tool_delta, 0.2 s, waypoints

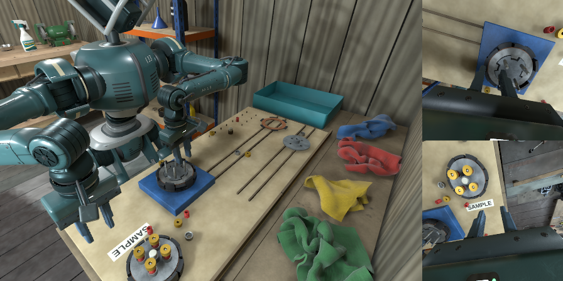R -230 403 284, -1 100 0, -65 -1 -76, 34. L -93 458 587, 7 100 4, -62 7 -78, 31. Base. Camera 567, -1 56 83, 100 1 0

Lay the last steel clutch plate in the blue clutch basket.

R500500500 L505485443500499497505 B500500500
